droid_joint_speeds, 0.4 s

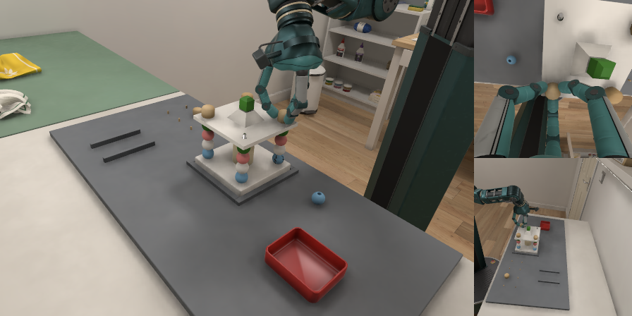R joints -35 6 102 38 -93 115, 330 259 154, 1 0 -100, 31 -95 0, 20, tips 0 -19 152, 16 9 151, -16 9 152. Torso joints 836. Base. Camera 425 835 429, -1 -83 -56, -100 -2 5

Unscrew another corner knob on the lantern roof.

[0.00, 0.20, -0.27, 0.12, -0.60, -0.82, 0.85, 0.000, -0.034, 0.014, 0.040, 0.020, 0.020, -0.042, 0.023, 0.022, 0.000, 0.000, 0.000, 0.000]
